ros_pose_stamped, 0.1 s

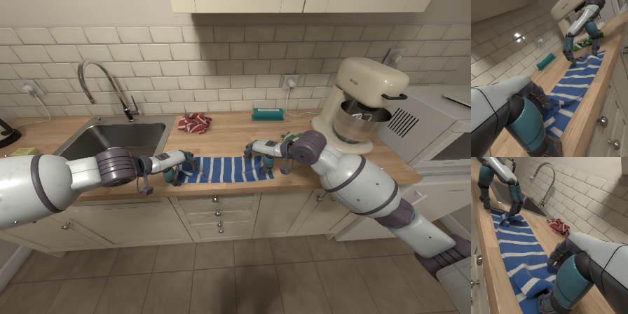R 646 -134 946, 19 17 -97, 74 62 25, 66, tips 22 15 153, 30 101 155, 6 101 155. L 615 162 946, 20 -17 -96, -74 62 -27, 66, tips 21 -15 153, 30 -101 155, 6 -101 155. Base. Head -5 45. Camera 195 -7 1449, 70 -6 -71, -9 -100 0
right_pose: {position: {x: 0.6465, y: -0.1336, z: 0.9461}, orientation: {x: 0.418, y: 0.899, z: 0.117, w: 0.049}}
right_gripper: {position: 0.0660}
right_thumb: {thumb_x: 0.0216, thumb_y: 0.0147, thumb_z: 0.1530}
right_index: {index_x: 0.0300, index_y: 0.1010, index_z: 0.1546}
right_middle: {middle_x: 0.0058, middle_y: 0.1013, middle_z: 0.1546}
left_pose: {position: {x: 0.6154, y: 0.1619, z: 0.9462}, orientation: {x: -0.419, y: 0.898, z: -0.122, w: 0.057}}
left_gripper: {position: 0.0658}
left_thumb: {thumb_x: 0.0213, thumb_y: -0.0146, thumb_z: 0.1533}
left_index: {index_x: 0.0297, index_y: -0.1008, index_z: 0.1545}
left_middle: {middle_x: 0.0055, middle_y: -0.1008, middle_z: 0.1548}
base: {forward: 0.0000, left: 0.0000, turn_left: 0.000}
head: {pan: -0.086, tilt: 0.785}

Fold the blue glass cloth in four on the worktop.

right_pose: {position: {x: 0.6444, y: -0.1349, z: 0.9491}, orientation: {x: 0.418, y: 0.899, z: 0.117, w: 0.049}}
right_gripper: {position: 0.0667}
right_thumb: {thumb_x: 0.0217, thumb_y: 0.0146, thumb_z: 0.1525}
right_index: {index_x: 0.0300, index_y: 0.1015, index_z: 0.1544}
right_middle: {middle_x: 0.0059, middle_y: 0.1015, middle_z: 0.1547}
left_pose: {position: {x: 0.6134, y: 0.1625, z: 0.9492}, orientation: {x: -0.419, y: 0.898, z: -0.122, w: 0.057}}
left_gripper: {position: 0.0655}
left_thumb: {thumb_x: 0.0213, thumb_y: -0.0146, thumb_z: 0.1532}
left_index: {index_x: 0.0296, index_y: -0.1009, index_z: 0.1545}
left_middle: {middle_x: 0.0055, middle_y: -0.1009, middle_z: 0.1547}
base: {forward: 0.0001, left: 0.0000, turn_left: 0.000}
